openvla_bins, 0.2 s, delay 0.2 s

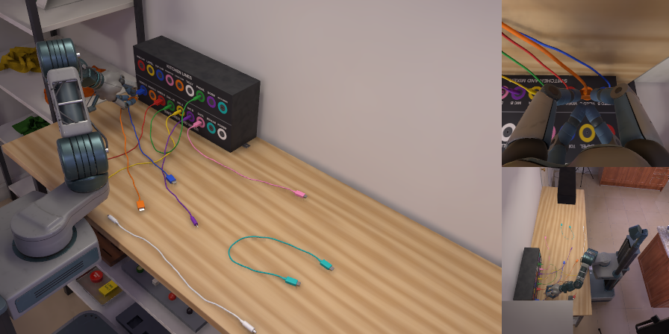R -433 -261 1792, 48 16 86, -22 -93 29, 13, tips 0 -22 157, 24 0 157, 0 9 150, -9 0 150. Base. Camera 1026, 5 -79 -62

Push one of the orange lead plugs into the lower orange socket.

137 124 139 128 128 128 1 128 128 128 128 128 128 128 128 128 128 128 128 128 128 128
